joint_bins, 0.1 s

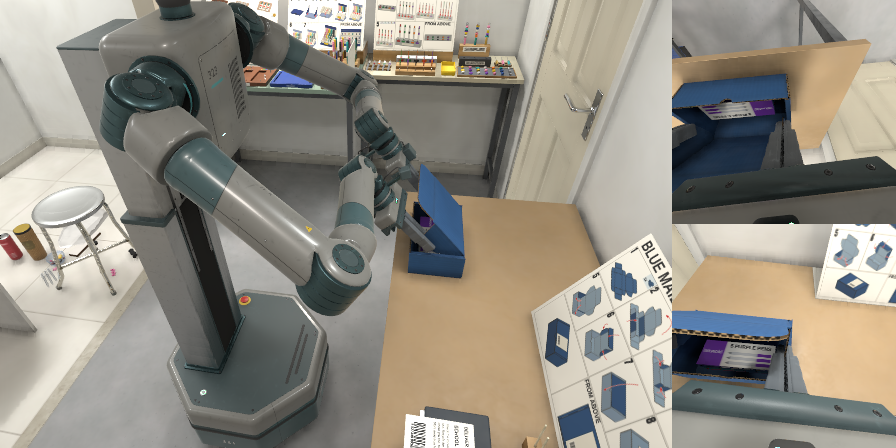R joints 61 22 -94 117 -164 94 98, 596 -36 873, 68 -1 -73, -4 -100 -3, 2. L joints 49 38 -74 126 -161 91 81, 590 153 889, 63 0 -78, -4 100 -4, 2. Torso joints 773. Base. Camera 540 -838 1590, -16 75 -64, 98 18 -4

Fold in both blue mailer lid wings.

128 128 128 128 128 128 128 0 128 128 128 128 128 128 128 36 128 128 128 128
